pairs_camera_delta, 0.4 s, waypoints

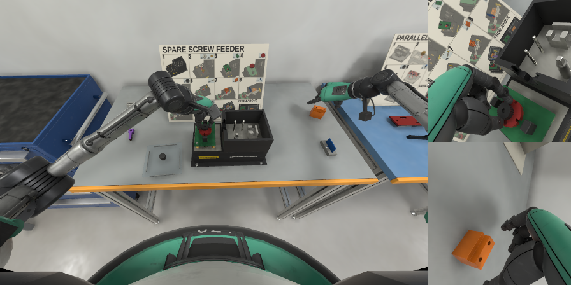R 477 -168 678, 32 11 94, -91 -25 33, 63, tips 15 -7 124, 15 100 126, 6 43 74, -10 40 66, -21 39 59. L -33 -58 520, 0 58 81, -48 71 -51, 1, tips 1 -35 125, 29 -59 126, 6 -44 73, -10 -42 64, -21 -40 58. Base. Head 0 52. Camera 1414, 0 -60 -80

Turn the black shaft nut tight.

R: position x=+0 y=+0 z=+0 thumb thumb_x=+0 thumb_y=+0 thumb_z=+0 index index_x=+0 index_y=-1 index_z=+0 middle middle_x=+0 middle_y=+0 middle_z=+0 ring ring_x=+0 ring_y=+0 ring_z=+0 little little_x=+0 little_y=+0 little_z=+0 | L: position x=-1 y=+0 z=+0 rotation rx=+0.0 ry=+0.0 rz=+0.1 grip=+14 thumb thumb_x=+9 thumb_y=+11 thumb_z=+0 index index_x=-10 index_y=-9 index_z=+0 middle middle_x=+0 middle_y=+0 middle_z=+0 ring ring_x=+0 ring_y=+0 ring_z=-1 little little_x=+0 little_y=+0 little_z=+0 | base forward=+0 left=+0 turn_left=+0.0
